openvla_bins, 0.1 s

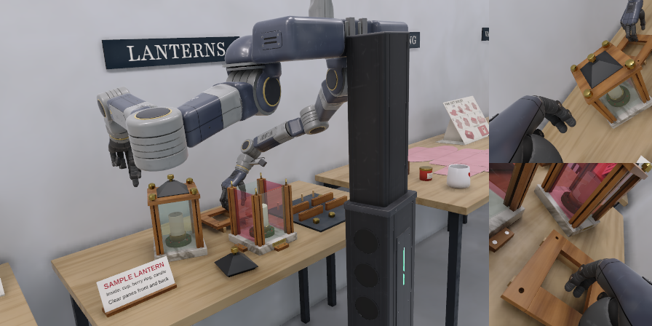R -36 168 1609, 8 97 23, -79 20 -58, 56, tips 15 12 124, 23 83 126, 6 82 126, -10 40 66, -22 39 60. L -292 39 1075, 8 97 24, 27 21 -94, 62, tips 15 -8 125, 24 -85 125, 6 -85 126, -10 -40 66, -21 -39 60. Base. Camera 591, -8 -97 -23

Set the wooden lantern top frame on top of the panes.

129 133 129 128 128 128 149 128 128 128 128 128 128 128 128 128 128 128 128 128 128 128 128 128 128 128 128 128 165 128 128 128 128 128 128 128 128 128 128 128 128 128 128 128 128 128 128
